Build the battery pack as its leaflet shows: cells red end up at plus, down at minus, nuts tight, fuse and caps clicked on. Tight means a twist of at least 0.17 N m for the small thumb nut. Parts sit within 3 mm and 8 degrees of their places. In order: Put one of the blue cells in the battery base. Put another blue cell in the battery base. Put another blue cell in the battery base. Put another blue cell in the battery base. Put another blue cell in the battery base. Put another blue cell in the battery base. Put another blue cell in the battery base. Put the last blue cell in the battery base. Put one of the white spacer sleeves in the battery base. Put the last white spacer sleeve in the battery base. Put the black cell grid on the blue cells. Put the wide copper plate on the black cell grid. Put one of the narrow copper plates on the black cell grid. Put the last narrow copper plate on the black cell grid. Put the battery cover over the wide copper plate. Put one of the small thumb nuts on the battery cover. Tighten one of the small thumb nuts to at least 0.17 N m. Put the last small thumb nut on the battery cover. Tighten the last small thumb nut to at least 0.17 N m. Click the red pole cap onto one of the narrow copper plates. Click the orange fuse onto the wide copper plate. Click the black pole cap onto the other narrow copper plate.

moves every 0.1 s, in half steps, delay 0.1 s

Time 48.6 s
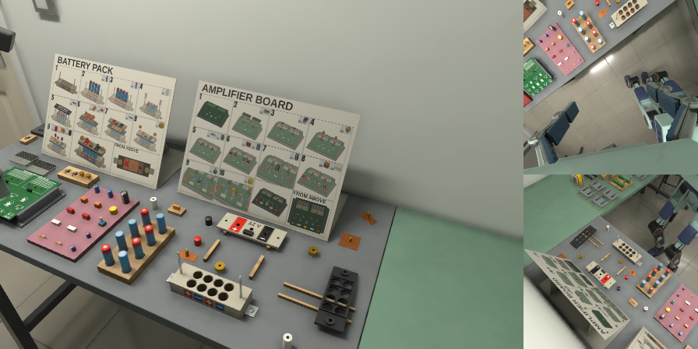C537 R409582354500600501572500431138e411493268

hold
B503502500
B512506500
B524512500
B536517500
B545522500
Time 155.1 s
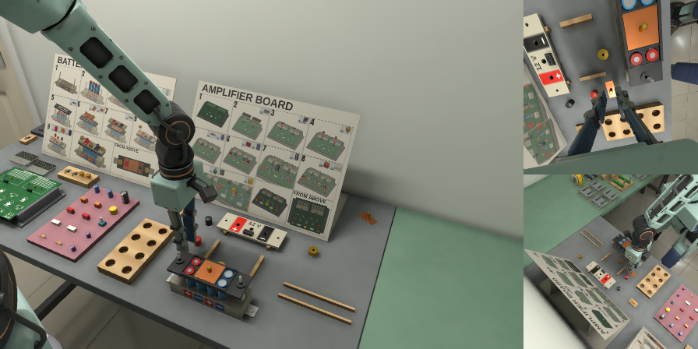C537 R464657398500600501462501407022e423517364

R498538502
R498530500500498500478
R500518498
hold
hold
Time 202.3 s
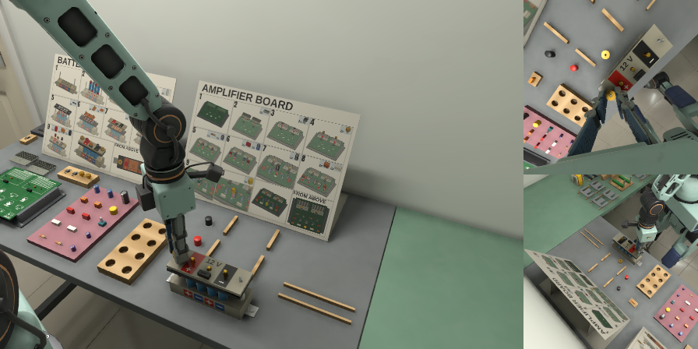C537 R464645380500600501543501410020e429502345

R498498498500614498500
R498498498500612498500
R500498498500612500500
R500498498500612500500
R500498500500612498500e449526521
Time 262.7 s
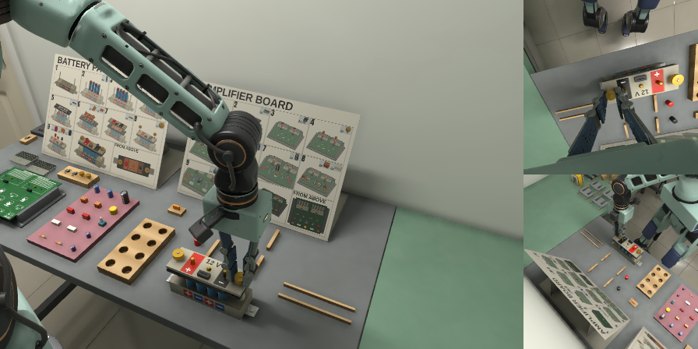C537 R494645365500600501408500539020e423524369

R500500500500498500506
hold
R500500500
R500494500500492500500
R500484500500478500500
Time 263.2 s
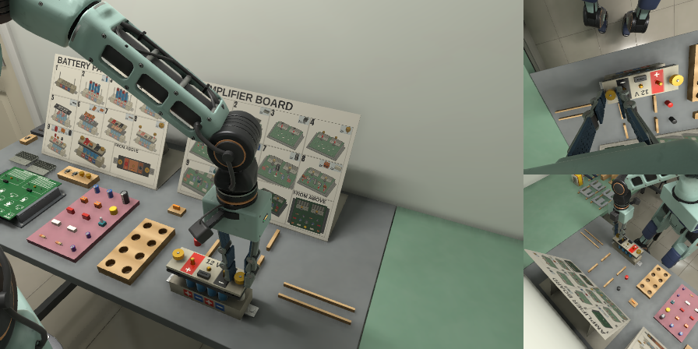C537 R494645365500600501408500539026e423524369

R500482500500450500500e501478482
R500490500500414500500e515472477
R500498500500394500500
R502500500500386500500
R500500500498384500500
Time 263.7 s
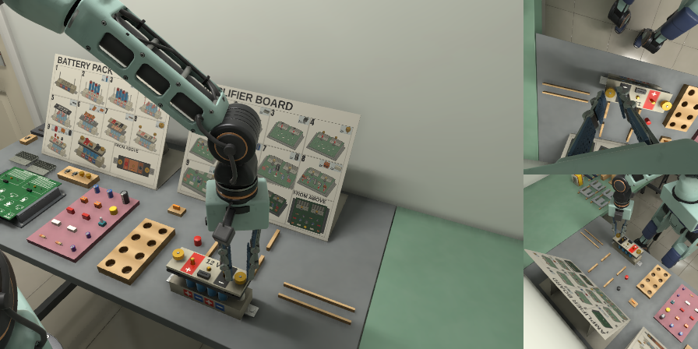C537 R494642365500600501402500481026e426517364

R500500500498386500500
R500500500500386502500e530474468
R500500500500388502500
R500500500500386500500
R500500500500388500500
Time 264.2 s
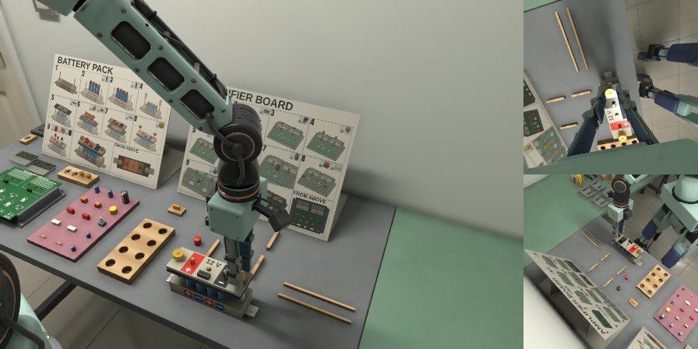C537 R494643365499600500471500404026e435509355

R500500498500388500500e528482472
R500500500500388502500
R500500500500388502500
R500500500500386500500
R500500500500386500500e521490475
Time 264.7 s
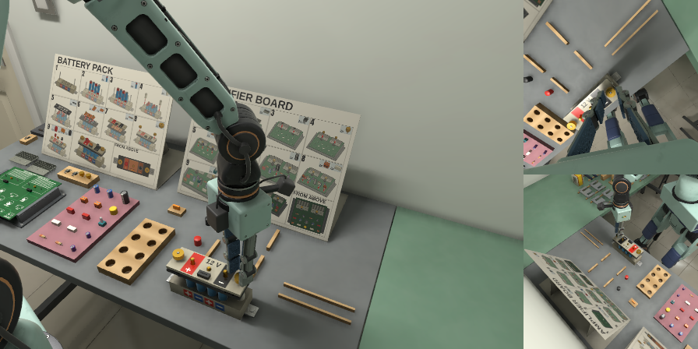C537 R494643365499600500569500428026e444504346

R500500498500386500500
R500500500500386500500
R500498500500386500500
R500500500500388500500e521494479
R500500500500388502500
